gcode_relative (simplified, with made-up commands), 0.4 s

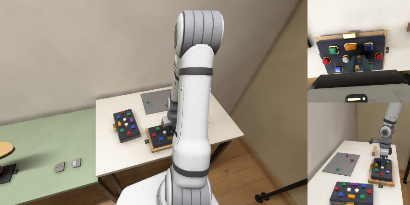R 386 -134 64, 1 -1 -100, -10 -100 1, 19. Base. Camera -1 122 778, 64 -24 -73, -35 -94 0

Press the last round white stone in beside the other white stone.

G91 G1 X0.0 Y0.0 Z0.0 A0.0 B0.1 C-0.1 S33.6
